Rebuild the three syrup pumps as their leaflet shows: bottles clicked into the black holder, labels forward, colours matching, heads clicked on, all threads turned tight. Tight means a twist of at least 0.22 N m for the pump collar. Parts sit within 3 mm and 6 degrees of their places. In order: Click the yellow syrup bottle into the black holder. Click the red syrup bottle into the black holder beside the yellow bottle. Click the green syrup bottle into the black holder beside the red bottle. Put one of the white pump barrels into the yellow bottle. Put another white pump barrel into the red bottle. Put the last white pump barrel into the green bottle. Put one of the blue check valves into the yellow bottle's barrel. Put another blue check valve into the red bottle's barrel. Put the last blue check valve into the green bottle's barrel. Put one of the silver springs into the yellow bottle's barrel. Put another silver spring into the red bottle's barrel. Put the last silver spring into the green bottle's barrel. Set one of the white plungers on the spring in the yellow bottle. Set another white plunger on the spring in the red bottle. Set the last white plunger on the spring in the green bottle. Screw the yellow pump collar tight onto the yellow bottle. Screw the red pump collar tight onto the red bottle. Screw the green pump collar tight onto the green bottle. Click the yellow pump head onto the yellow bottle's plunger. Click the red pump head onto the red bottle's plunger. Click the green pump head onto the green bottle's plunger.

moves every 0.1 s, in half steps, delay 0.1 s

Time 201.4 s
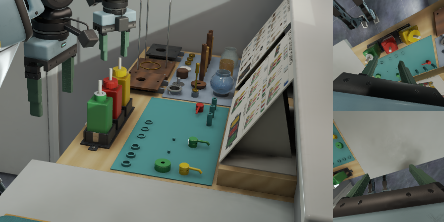C525 R453603475499600500471500404110e394572430 L473622595501600500573500569056e466570672

L535538447498408499500e528490443
L536540445500406500500e528492443
L537540448500406500503
L537540448501404498500
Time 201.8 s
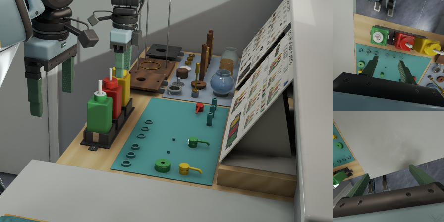C525 R453603475499600500471500404110e394572430 L481631582500600500504500600057e474568657

L535540447499404497500e523504444
L535540447498406499500e520502442
L535540447500406500500e519506439
L537540448500406500500e517508438
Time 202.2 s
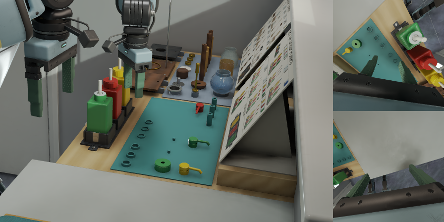C525 R453603475499600500471500404110e394572430 L489640570500600500438500578059e479569643

L537540448500406500500
L535538447499406497500
L535542447501406498500e510516434
L535540447500406500500e506514437
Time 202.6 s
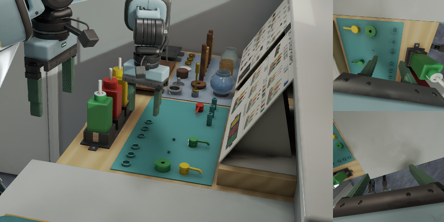C525 R453603475499600500471500404110e394572430 L496648560500600500404500528059e481572633

L537540448498406499500e505518436
L537538448498406499500
L533540450500410500500
L530540455501420498500
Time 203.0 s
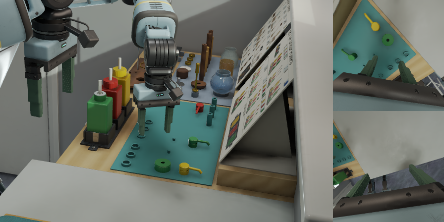C525 R453604475499600500471500404110e394572430 L504656548500600500409500459059e482576618

L523538465501438498500e496524451
L516530477498460499500e497516466
L509520489498478499500
hold
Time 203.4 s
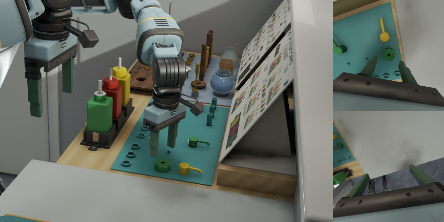C525 R453603475499600500471500404110e394572430 L509664540500600500438500422059e482582608

L500504500
hold
hold
L500512500
L498524499
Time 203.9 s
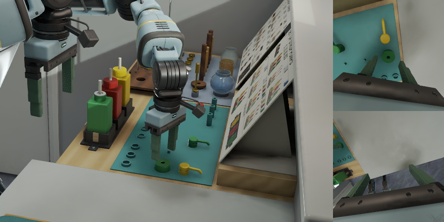C525 R453603475499600500471500404110e394572430 L509665540500600499441500419059e482583607

L498532499
L501530498
L502526501
L500518500500500500472
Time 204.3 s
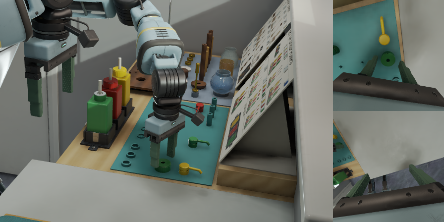C525 R453603475499600500471500404110e394572430 L509671540500600500441500419059e482587606

L500508500
hold
hold
L500498500
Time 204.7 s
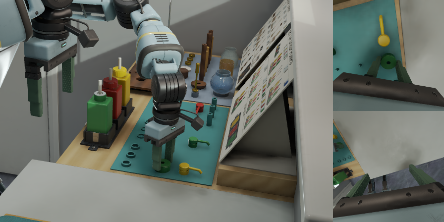C525 R453603475499600500471500404110e394572430 L509674540500600500441500419041e482588606

L499486502
L495470504
L484446512500496500500e499452522
L471428522500492500500
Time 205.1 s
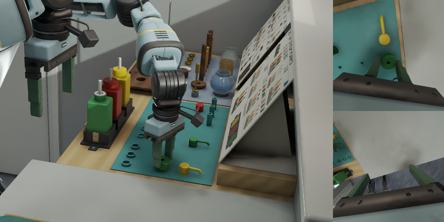C525 R453603475499600500471500404110e394572430 L509669540500600500441500419041e482583608

L453418538500486500500
L440418548502482501500
L434418554502482501500e484426567
L430420557501482503500e477426568
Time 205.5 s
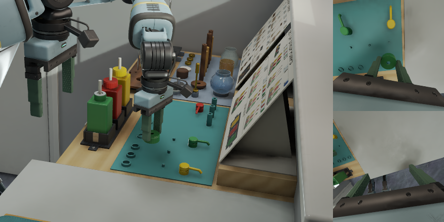C525 R453603475499600500471500404110e394572430 L498652549501600500450500413041e480567621

L429420556501480503500
L429420556502480501500
L428422558502480501500e474464573
L428424558501480503500e475476576
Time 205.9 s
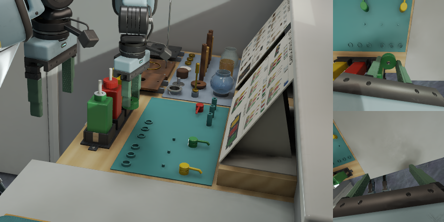C525 R453603475499600500471500404110e394572430 L485637559501600499461500408041e475557632

L429440556501480503500e481494572
L433462552500482500500e488510565
L447498544502486501500e499526546
L464528530502490501500e506526526
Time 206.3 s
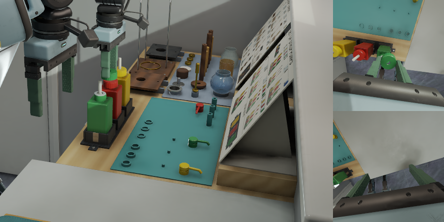C525 R453603475499600500471500404110e394572430 L469624571501600499475499403041e471555648

L480540514502494501500
L494536503
L500522500
L500506500
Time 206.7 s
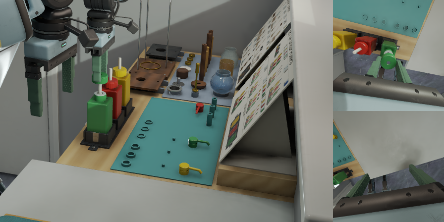C525 R453603475499600500471500404110e394572430 L465631576501600500480500402041e473559651

hold
hold
L500500500
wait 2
L500502500
L500506500
L500508500
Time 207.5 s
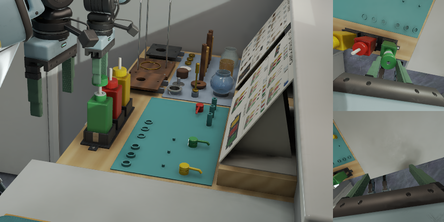C525 R453603475499600500471500404110e394572430 L465631576501600500480500402041e473560651

L500508500
L500508500
L500510500
L500508500
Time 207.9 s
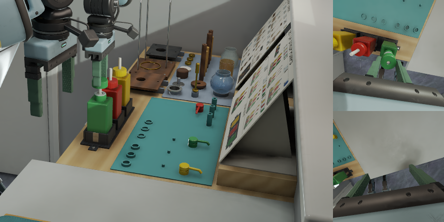C525 R453603475499600500471500404110e394572430 L465633576501600500480500402041e473561650

hold
hold
hold
L500502500
L502508501
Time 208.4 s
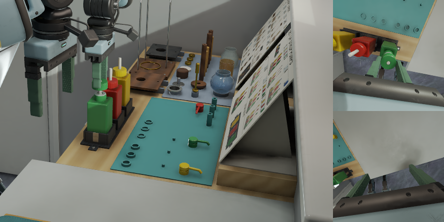C525 R453603475499600500471500404110e394572430 L465634576501600500480500402041e474561650

L502512501497500501500
L500512500
L500510500500498500500
L502510501500482500500
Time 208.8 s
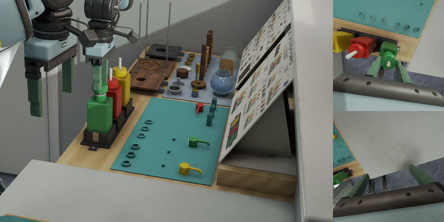C525 R453603475499600500471500404110e394572430 L465637576501600499480499402041e474563650

L502510501500460500500e498494499
L500508500500450500500e498490496
L500504500500448500500e497490494
L500504500500448500500
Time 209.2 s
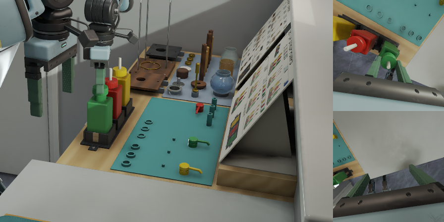C525 R453603475499600500471500404110e394572430 L465639576501600499509499400041e474562650

L500502500500448500500
L500502500500446500500
L500502500500446500500
L500504500500448500500e498492496
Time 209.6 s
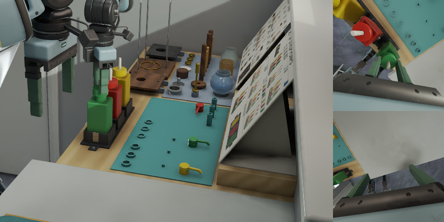C525 R453603475499600500471500404110e394572430 L465639576501600499552499414041e474560649

L500502500500450500500
L500502500500466500500
L500502500500486500500
L500504500
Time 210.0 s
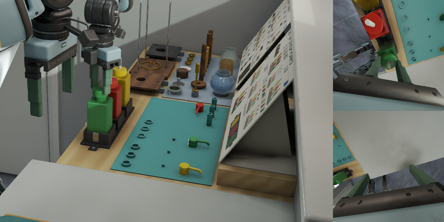C525 R453603475499600500471500404110e394572430 L465640576501600500571499430041e473559649

L500508500
hold
L501506498
hold
hold
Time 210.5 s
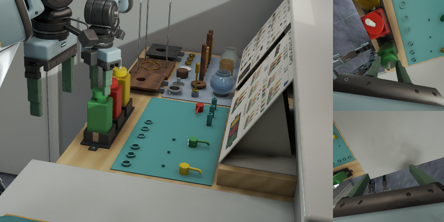C525 R453603475499600500471500404110e394572430 L465640576501600500571499430041e473559648

L501504498500524500500
L501502498500554500500e502504501
L501500498500582500500
L501500498500600500500
